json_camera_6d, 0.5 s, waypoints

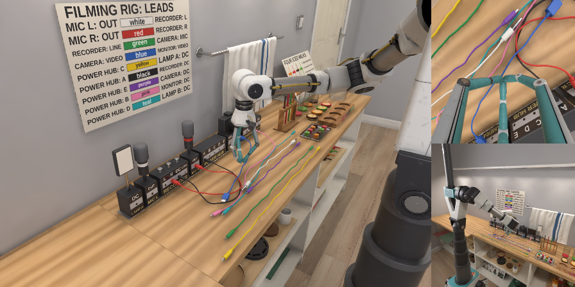R 97 59 1075, 0 89 46, -96 -12 24, 1, tips 0 -7 200, 6 3 200, -6 4 200. Base. Camera 600, 0 -89 -46
{"arm": {"position": [0.097, 0.059, 1.075], "rotation": [-0.271, 0.441, -0.856, -0.963, -0.121, 0.242], "gripper": 0.001, "thumb": [0.000, -0.007, 0.200], "index": [0.006, 0.003, 0.200], "middle": [-0.006, 0.004, 0.200]}, "base": [0.000, 0.000, 0.000]}

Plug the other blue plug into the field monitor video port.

{"arm": {"position": [0.097, 0.094, 1.095], "rotation": [-0.271, 0.442, -0.855, -0.963, -0.122, 0.242], "gripper": 0.000, "thumb": [0.000, -0.006, 0.200], "index": [0.005, 0.003, 0.200], "middle": [-0.006, 0.003, 0.200]}, "base": [0.000, 0.000, 0.000]}
